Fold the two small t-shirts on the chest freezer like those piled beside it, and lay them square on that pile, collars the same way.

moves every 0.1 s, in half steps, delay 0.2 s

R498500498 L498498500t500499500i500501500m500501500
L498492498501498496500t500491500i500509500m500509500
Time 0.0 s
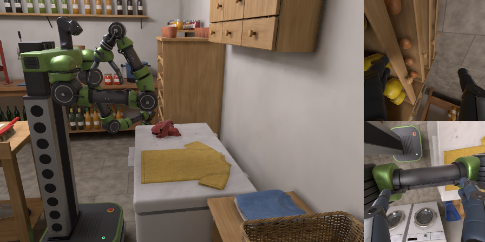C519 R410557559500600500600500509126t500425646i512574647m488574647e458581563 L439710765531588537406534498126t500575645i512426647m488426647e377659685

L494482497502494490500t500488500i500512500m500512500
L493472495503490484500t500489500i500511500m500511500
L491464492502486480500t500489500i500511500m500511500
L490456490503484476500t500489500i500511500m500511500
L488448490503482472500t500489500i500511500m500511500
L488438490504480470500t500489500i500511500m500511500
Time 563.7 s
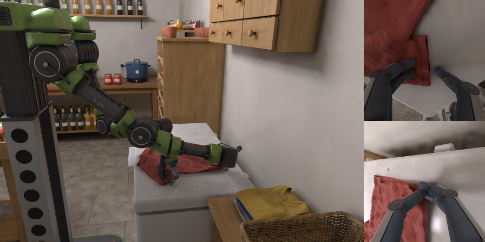C519 R553650526524577559533550420000t500501644i512497645m488506647e463589476 L486655501493599510561512422034t500526645i512475646m488475646e410612559

L492502509509500506500t500496500i500505500m500505500
L492502509509500508500t500496500i500505500m500505500
L493502507511500508500t500496500m500505500
L495502507509500508500t500496500i500505500m500505500
L495502505507500505500t500497501i500505500m500505500
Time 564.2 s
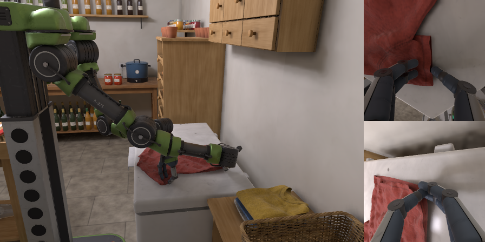C519 R553650526524577559533550420000t500501644i512497645m488506647e463589476 L485655502490599514560517422022t500521645i512481646m488482646e411611558

Lt500497501m500505500
Lt500497501i500505500m500505500
Lt500496500i500505500m500505500
Lt500496500i500505500m500505500
Lt500496500i500505500m500505500
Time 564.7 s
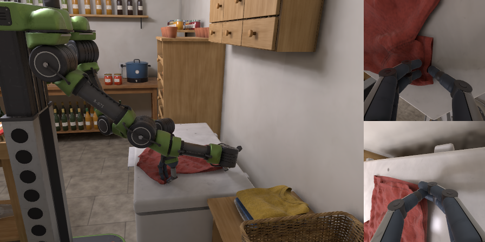C519 R553650526524577559533550420000t500501644i512497645m488506647e463589476 L485655503486597518560522423009t500515645i512488647m488489647e412610557

Lt500496500i500505500m500505500
Lt500496500i500505500m500505500
Lt500496501i500505500m500505500
Lt500496501i500505500m500505500
Lt500495500i500505500
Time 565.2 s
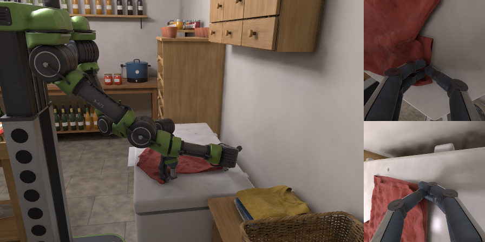C519 R554650526524577559533550420000t500501644i512497645m488506647e463589476 L484655503486597518560523423000t500509645i512495647m488495647e412610557

Lt500493497i500506497m500507497
Lt500482490i500516492m500517491
Lt500473483i500523487m500524486
L497496504500500498500t500471481i500524486m500525485
R498496502 L497490507501502496500t500473482m500524486
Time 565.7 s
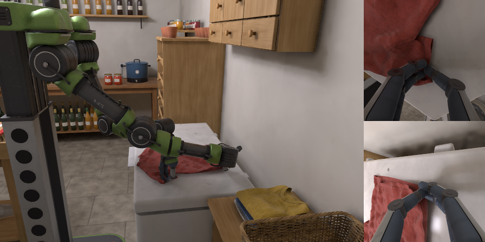C519 R553650526524577559533550420000t500501644i512497645m488506647e463589476 L484655503486597518560523423000t500507646i512496647m488496648e412610557

R498494502498502502500 L494486511500504492500t500473483
R497492504 L493482513500506490500
L493478515498508487500
R497492506498502500500 L493476517500510488500
R497490506498502502500 L490476520501510486500
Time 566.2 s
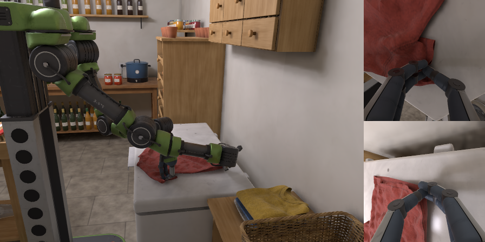C519 R554650526524578558532550419000t500501644i512497645m488506647e463589476 L484654504490598518559521422000t500505644i512497647m488499647e410611558

R497490506498504502500 L492474521501510486500
R497488507 L492474523499510485500
R495490507496504501500 L491472525496510487500
R496488509492504498500 L490470529494510491500
R496488511488504498500 L490466531493512495500
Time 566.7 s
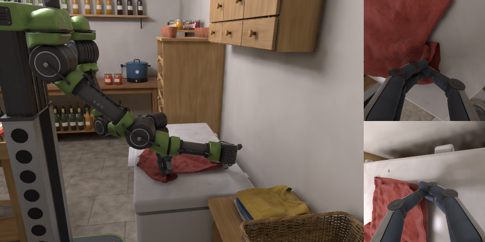C519 R554649527524579556530549418000t500501644i512497645m488506647e461591477 L483649508501598518555515418000t500505644i512497647m488498647e405614561

R497486514486504497500 L492464533491512496500
R495486515484504499500 L494462533491512496500
R495486517484504499500 L491462535491512496500
R494484519484504499500 L491464537489512496500
R496484522484506497500 L491468539489512496500
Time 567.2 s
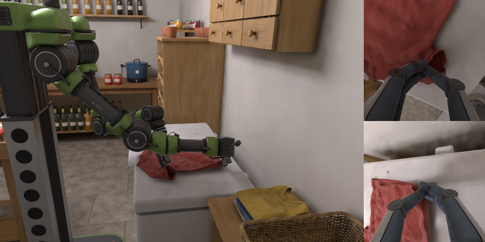C519 R553647529526583550528543414000t500501644i512497645m488506647e458594479 L482642514507599513549508413000t500505644i512497647m488499647e401616566

R494486523482506497500 L490474541489512496500
R493488525478506496500 L490478543487512495500
R495486528476506495500 L489480545485512495500
R494486529474506497500 L489484547485512495500
R494488531472506497500 L491486547485512493500
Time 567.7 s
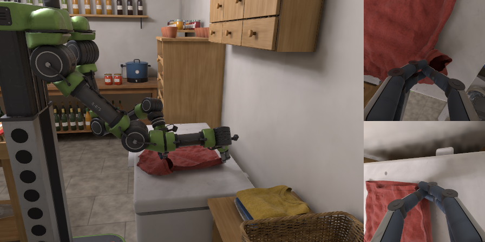C519 R553644534530588536525529408000t500501644i512497645m488506647e455597484 L480636522511599502541498409000t500505644i512497647m488499647e397618573

R494490533472506495500 L491488547485512493500
R493492535472506495500 L489490547485512493500
R494494533474506495500 L489494547485510493500
R494496531474506495500 L489498547485508495500
R494498531474506495500 L491504547485508495500
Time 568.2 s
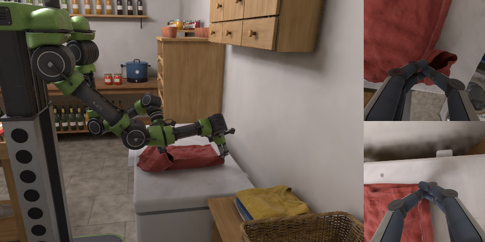C519 R552642539533592520522513403000t500501644i512497645m488506647e454597489 L479633530515599491533487407000t500505644i512497647m488499647e392620577

R494500529473506493500 L489508545487508495500
R494502529475504493500 L490512543487508495500
R493504527475504493500 L490516541486506497500
R493506527477504494500 L492518539486506497500
R494508523476504495500 L491520537486506497500
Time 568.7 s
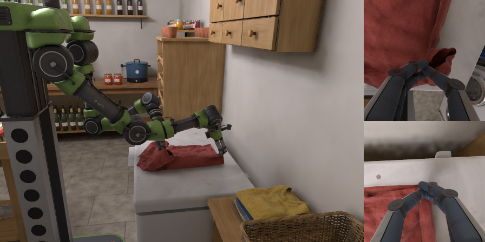C519 R551643545537593501518494402000t500501644i512497645m488506647e453595496 L477634540518596480527476407000t500505644i512497647m488499647e385621581

R495508524478504496500 L491522535489504496500
R496508522480502496500 L494522533489504496500
R496508520482502497500 L494522531489504496500
R495508517482500497500 L493522527491504496500
R495508513484500497500 L494524523490504498500
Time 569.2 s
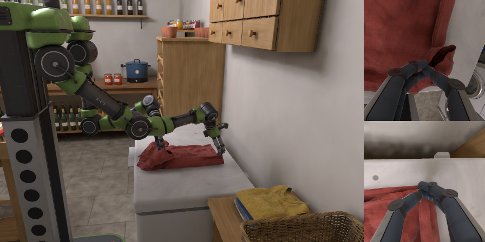C519 R551644550540590485515477404000t500501644i512497645m488506647e453592503 L476638547519594470523466409000t500505644i512497647m488499647e380621582

R495510513484500497500 L494524521492502498500
R496510511486500497500 L494524519492502498500
R496508511488500498500 L495522517493502497500
R497506507490500498500 L495518513494502497500
L497512507
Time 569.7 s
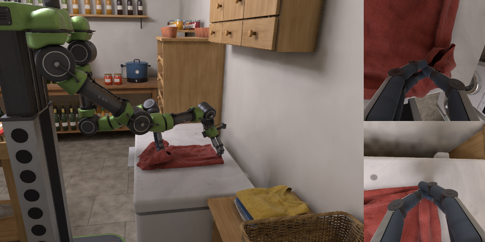C519 R550647553542587474514465407000t500501644i512497645m488506647e454588508 L475644553520591463520459411000t500505644i512497647m488499647e376621582

R498502502
hold
hold
hold
hold
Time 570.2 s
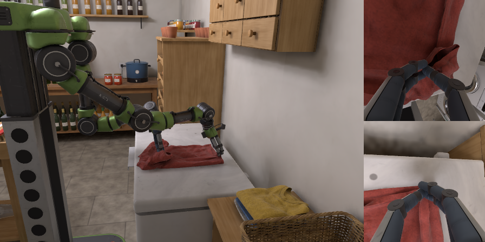C519 R550648554542586471514462409000t500501644i512497645m488506647e455587510 L475646554521590461519457412000t500505644i512497647m488499647e376621582

hold
R499498496 L498498498
L499498496
hold
R499498496
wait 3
